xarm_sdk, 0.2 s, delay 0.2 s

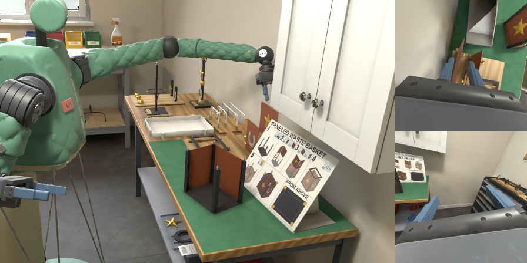R 346 -626 341, 100 3 -7, 6 -90 42, 110. L 948 416 304, 20 -49 -85, -92 -38 0, 33. Camera 726 -1423 846, -6 93 -37, 100 8 5
right.set_servo_cartesian([346.3, -626.0, 341.0, 99.7, -64.6, 82.9])
right.set_gripper_position(850)
left.set_servo_cartesian([947.9, 416.2, 303.8, 179.9, -32.3, -67.4])
left.set_gripper_position(254)

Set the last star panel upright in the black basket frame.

right.set_servo_cartesian([346.3, -626.3, 341.4, 99.6, -64.6, 83.0])
left.set_servo_cartesian([951.7, 423.7, 297.9, 179.8, -31.8, -67.6])
